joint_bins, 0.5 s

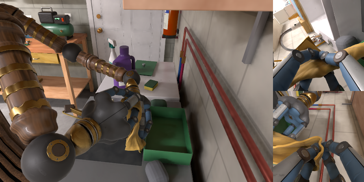R joints -19 97 132 69 131 103 95, 886 -43 307, 24 95 -19, 72 -5 69, 0, tips 0 -6 182, 15 5 180, 4 13 182, -11 2 182. L joints 28 50 -64 60 113 -48 -60, 897 -20 149, 33 -90 -29, -39 15 -91, 3, tips 0 11 179, 11 3 179, -4 -11 179, -15 -3 180. Torso joints 433. Base. Camera 1006 -459 610, -21 82 -52, 97 25 0

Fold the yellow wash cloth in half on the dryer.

127 128 129 127 129 126 129 0 128 128 128 128 128 128 128 128 128 128 128 128 129 129 126 126 132 127 109 0 128 128 128 128 128 128 128 128 128 128 128 128 129 128 128 128
